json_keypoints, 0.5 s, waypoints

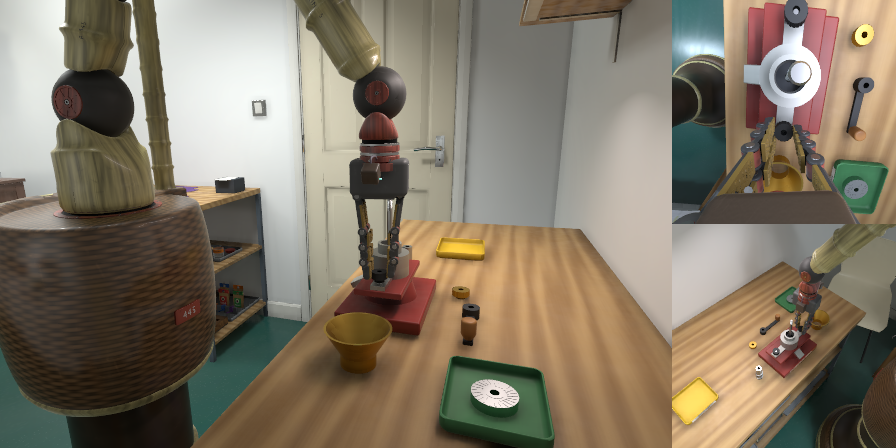R 532 120 112, 0 0 -100, 98 22 0, 24. Base. Camera 755 -520 346, -42 88 -23, 91 42 -3
{"arm": {"points": [531.7, 119.8, 231.8, 509.9, 114.8, 111.8, 553.2, 124.4, 111.8]}, "base": [0.0, 0.0, 0.000]}

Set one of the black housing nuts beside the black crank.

{"arm": {"points": [531.0, 120.2, 232.0, 528.1, 103.5, 112.0, 532.8, 137.7, 112.1]}, "base": [-0.2, 0.2, 0.000]}
